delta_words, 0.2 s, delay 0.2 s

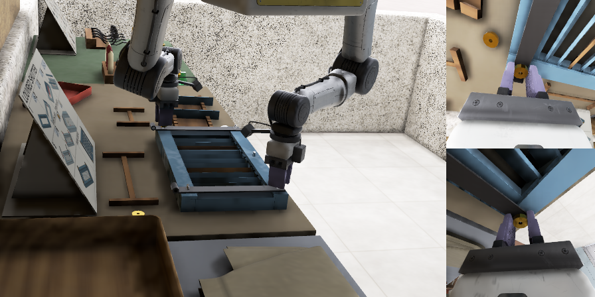R 182 547 1258, 0 100 0, 42 0 91, 24. L -121 543 1609, 0 100 0, 34 0 -94, 24. Base. Camera 1412, 3 36 93, 100 -9 0

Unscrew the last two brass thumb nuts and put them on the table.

R left 1 up 1 ccw 53 close 3 L right 0 ccw 53 close 3
